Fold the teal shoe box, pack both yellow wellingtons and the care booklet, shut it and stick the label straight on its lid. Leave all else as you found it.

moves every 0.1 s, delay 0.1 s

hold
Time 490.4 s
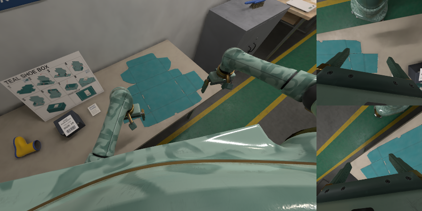C561 R576644355500600500403500477110e612570295 L466652312500600501403500478110e448609242 E488562

Le495500502
Le486500504
Le482500506
hold
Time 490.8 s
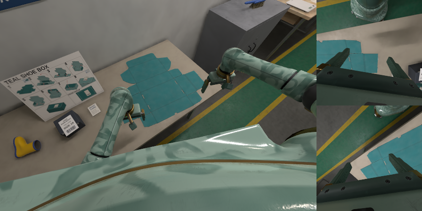C561 R576644355500600500403500477110e612570295 L466652312499600501403500478110e445609243 E488562

hold
R500499499 L500499499
hold
hold
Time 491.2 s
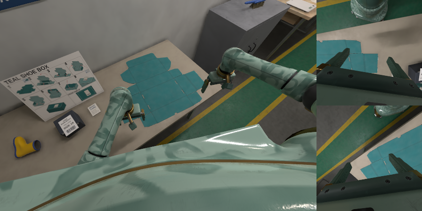C561 R575644355500600500403500477110e612570295 L466652312500600501403500478110e443609244 E488562

hold
B500497501
B501492504
B502485508
B503478511
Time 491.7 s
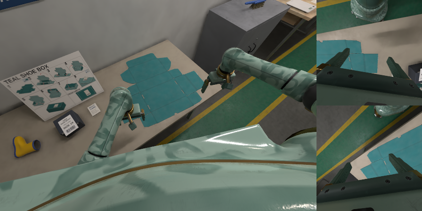C561 R576644355500600500403500477110e613570296 L467652312500600501403500478110e444609244 E488562

B504472514
B504466517
B505461520
B506457522
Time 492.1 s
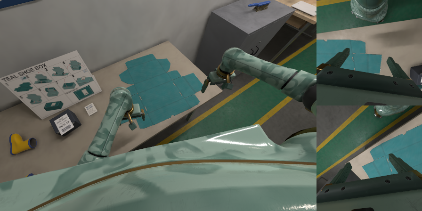C561 R576644355500600500403500477110e613570295 L467652312500600501403500478110e443609244 E488562

B506453523
B506451524
B507449526
B507449526
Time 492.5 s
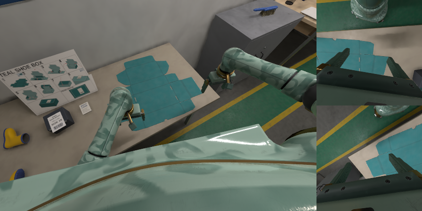C561 R576644355500600500403500477110e613570295 L466652312500600501403500478110e443609244 E488562

B507449525
B507451524
B506453524
B506457522
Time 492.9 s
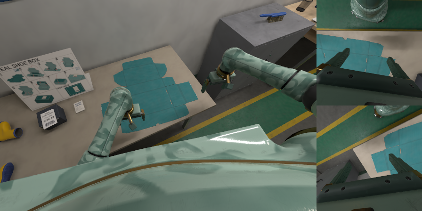C561 R575644355500600500403500477110e612570295 L466652312500600501403500478110e443609244 E488562

B505461520
B504466517
B503472514
B503478511
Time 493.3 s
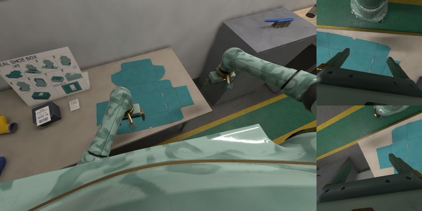C561 R575644355500600500403500477110e612570295 L466652312500600501403500478110e443609243 E488562

B502484508
B501491504
hold
hold
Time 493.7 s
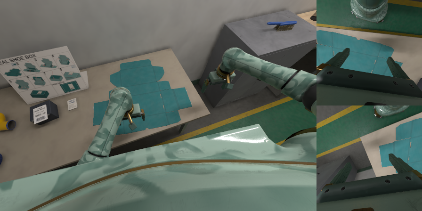C561 R575644355499600500403499477110e612570295 L466652312500600501403500478110e442609243 E488562

hold
hold
hold
hold
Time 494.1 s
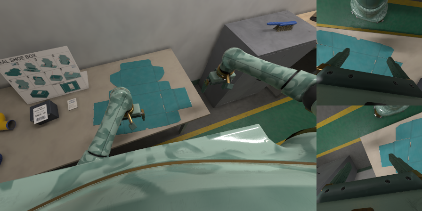C561 R576644355500600500403500477110e613570295 L467652312500600501403500478110e443609244 E488562

hold
hold
R500501500 L500501500
R500506500e500506500 L500506500e500506500
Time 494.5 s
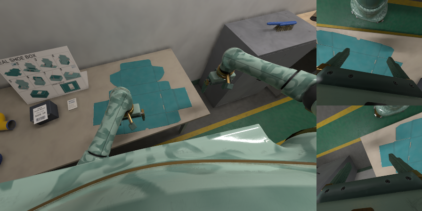C561 R575644355500600500403500477110e613570295 L466652312500600501403500478110e443609244 E488562

R500513499e501513501 L500513500e500514500
R500520499e501519501 L500519499e500520500
R500524500e500522501 L500524500e498521500
R500525500e499523501 L500526500e498521500
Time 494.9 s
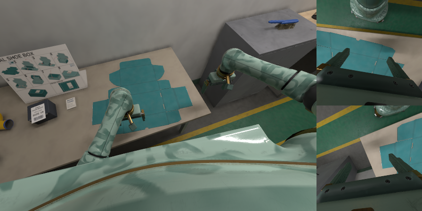C561 R576645354500600500403500477110e613570295 L467652312500600501403500478110e443609243 E488562

R500523500e500522501 L500523499e499521500
R500520499e501520501 L500520499e500521500
R500519499e501519501 L500519500e500521500
R500519500e501519501 L500519500e500521501
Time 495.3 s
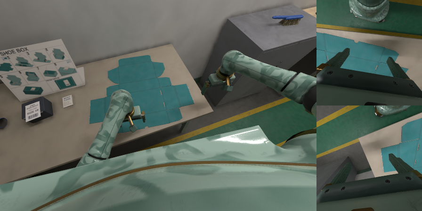C561 R576646353500600500403500477110e613570294 L467654310500600501403500478110e443610242 E488562

R500519500e501520502 L500519500e500522500
R500521500e501520502 L499521500e500522500
R500520500e501520502 L500521499e501522500
R499519500e502520501 L500519499e501521500
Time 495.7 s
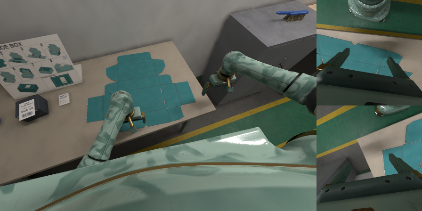C561 R576646352500600500403500478110e614570293 L467654309500600501403500478110e443610241 E488562

R499517499e502518501 L500517500e501521501
R500513499e504516502 L500513500e503521501
Le503513500
hold
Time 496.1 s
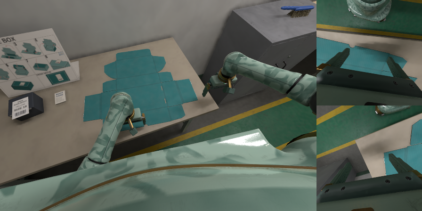C561 R577645350500600500403500478110e615569292 L468652307500600501403500478110e444610239 E488562

hold
hold
hold
hold
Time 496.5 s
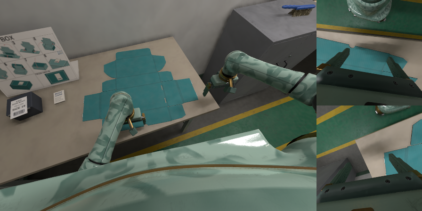C561 R577644350500600500403500477110e616568292 L468651307500600501403500478110e444610239 E488562

R500500500 E513497
E540490
E575481
E606474
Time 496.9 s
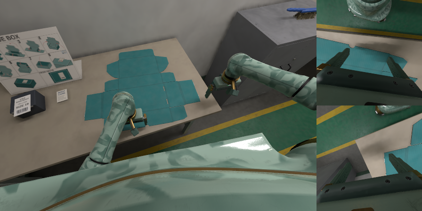C561 R582644345500600500402500482110e618568286 L471651308500600501402500483110e445610241 E490561

E625469
E627469
E614472
E585479
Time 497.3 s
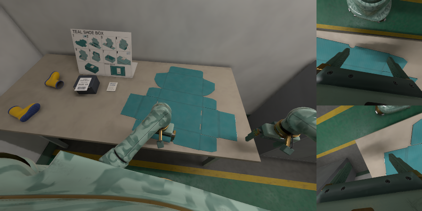C554 R624646293500600500405500530110e628570223 L508653311500600501405500530110e454612265 E518554

hold
hold
hold
hold
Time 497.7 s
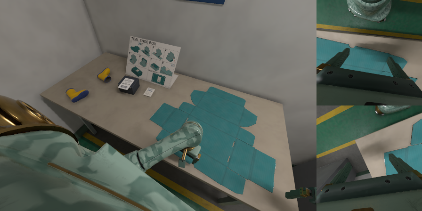C550 R636647254500600500417500556110e620572186 L530655305500600501417500556110e465613276 E535550

hold
hold
hold
R497502513502500498500 L500501513502500499500
R495505528505500496462 L501502527504500497471
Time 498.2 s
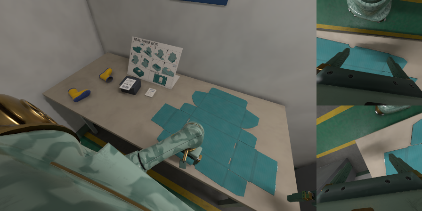C550 R636647254500600501418500557110e620572185 L531655305500600501418500557110e465613276 E535550

R492508543508500495500 L502503542506500495500
R490510551510500493460 L503503551508500494460
R489511556511500492463 L503503556509500494469
R489511558511500492460 L503503556509500494460
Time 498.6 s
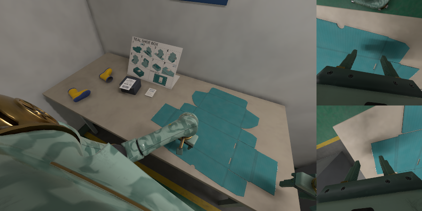C550 R633651272508599512418500557041e617578194 L532656324507599511418500557056e462612287 E535550

R489511557511500492465 L504503556509500493469
R489511557511500492500 L504503556509500493470
R490510557511501492500 L503503556509500493500
R490509555511500493500 L503503556509500493500
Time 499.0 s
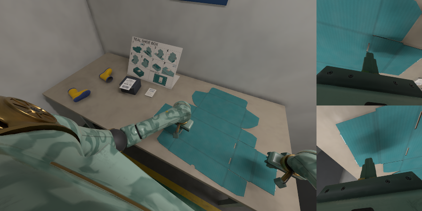C550 R628656297519594527418500557000e610586210 L534657348516596523418500557000e460607300 E535550

R491508543507500495500 L503503556509500494500e501485526
R494505529 L503503553508500495500
R497502515 L502502543505500496500
R500500505 L501501529
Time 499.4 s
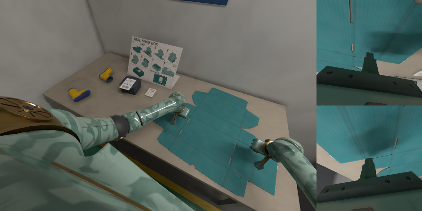C550 R625659313524591534418500557000e603589224 L535659371523591534418500557000e462601311 E535550

L501500515
hold
L500499500
hold
R499501499 L499501499
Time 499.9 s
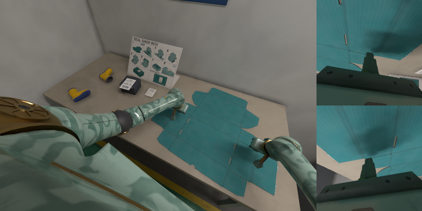C550 R625659314524591535418500557000e602589226 L535659377524591534418500557000e464598314 E535550

R496505496 L497507497
R493510494 L495513495500501500500
R494514495 L496516496
R496515497 L497516498
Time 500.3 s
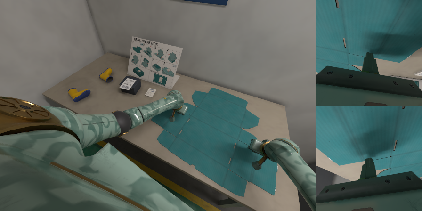C550 R623661313524591535418500557000e601590225 L534662376525591534418500557000e464599314 E535550

R498513498 L499511499
R500509499
R500507500 L496508495
L493508490
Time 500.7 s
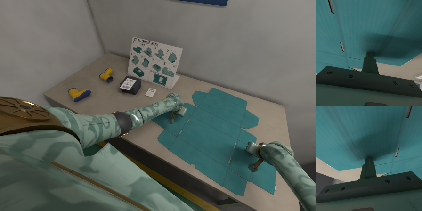C549 R623666313525590535418500557000e600592226 L535665376525590535418501558000e465599314 E535550

R497507496 L489508484
R494507491 L486508480
R490507485 L484508478
R486507481 L484508477
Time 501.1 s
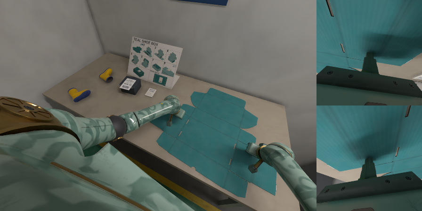C550 R622665311525590536418500557000e600592223 L531665371526590536418500558000e458602310 E535550

R485507479 L484508478
R485507479e503503481 L485508479
R485507478 L487508482
R486507479 L490507486
